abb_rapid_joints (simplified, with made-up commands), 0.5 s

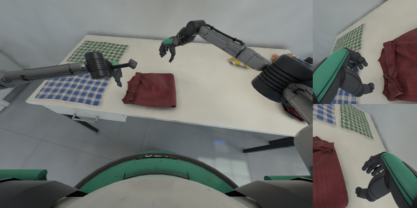R joints 76 26 -73 64 81 -49 -14, 655 -58 935, 7 6 -100, 69 72 9, 45, tips 15 16 124, 21 77 125, 4 77 125, -13 77 122, -28 79 109. L joints 84 60 -94 125 34 -76 87, 481 186 931, 9 2 -100, -97 -20 -9, 45, tips 15 -17 125, 21 -77 125, 4 -77 125, -13 -77 122, -28 -79 110. Torso joints 284. Base. Head 0 54. Camera 107 2 1322, 51 0 -86, 0 -100 0
T_ROB_R: MoveAbsJ [76.5,26.3,-72.9,64.4,80.8,-49.1,-14.1], v10, fine, tool0;
T_ROB_R: g_MoveTo 45.5;
T_ROB_R: Set_thumb [15.0,16.4,124.1];
T_ROB_R: Set_index [21.1,76.8,125.2];
T_ROB_R: Set_middle [4.2,77.0,125.4];
T_ROB_R: Set_ring [-12.5,76.9,121.9];
T_ROB_R: Set_little [-27.6,79.3,109.4];
T_ROB_L: MoveAbsJ [83.6,59.8,-94.3,125.1,34.4,-76.3,86.7], v10, fine, tool0;
T_ROB_L: g_MoveTo 45.4;
T_ROB_L: Set_thumb [15.2,-16.9,124.6];
T_ROB_L: Set_index [21.0,-77.2,125.4];
T_ROB_L: Set_middle [3.9,-77.4,125.4];
T_ROB_L: Set_ring [-12.7,-77.1,122.0];
T_ROB_L: Set_little [-27.7,-79.1,109.7];
Set_torso [283.6];
Set_base [0.0,0.0,0.0];
Set_head [0.0,54.5];

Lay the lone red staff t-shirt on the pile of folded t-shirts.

T_ROB_R: MoveAbsJ [76.4,26.3,-72.8,64.3,80.9,-49.1,-14.3], v40, fine, tool0;
T_ROB_R: g_MoveTo 45.3;
T_ROB_R: Set_thumb [14.9,16.2,124.2];
T_ROB_R: Set_index [20.8,77.2,125.3];
T_ROB_R: Set_middle [4.1,77.3,125.1];
T_ROB_R: Set_ring [-12.5,77.0,121.9];
T_ROB_R: Set_little [-27.4,78.4,109.5];
T_ROB_L: MoveAbsJ [83.6,59.6,-94.3,125.0,34.3,-76.4,86.7], v150, fine, tool0;
T_ROB_L: g_MoveTo 45.3;
T_ROB_L: Set_thumb [15.1,-16.3,124.8];
T_ROB_L: Set_index [20.5,-78.0,125.3];
T_ROB_L: Set_middle [4.0,-77.7,124.9];
T_ROB_L: Set_ring [-12.6,-77.2,122.0];
T_ROB_L: Set_little [-27.7,-79.2,109.7];
Set_base [-13.1,-119.8,11.2];
